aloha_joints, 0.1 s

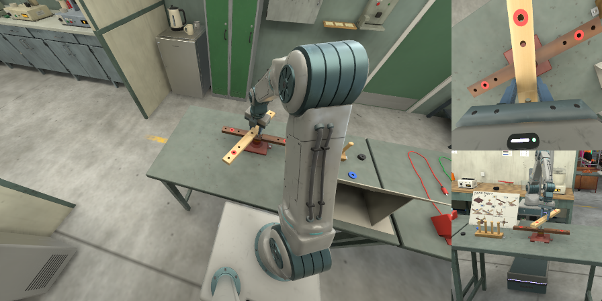R joints -27 28 -8 107 -5 39 47, 546 163 159, 15 -6 -99, -39 -92 0, 39. Torso joints 587. Base. Camera -7 170 728, 55 15 -82, 27 -96 0
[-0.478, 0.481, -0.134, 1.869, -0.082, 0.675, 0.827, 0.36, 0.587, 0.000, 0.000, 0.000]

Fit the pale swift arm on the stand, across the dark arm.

[-0.374, 0.527, -0.071, 1.774, -0.079, 0.695, 0.613, 0.27, 0.587, 0.000, 0.000, 0.000]
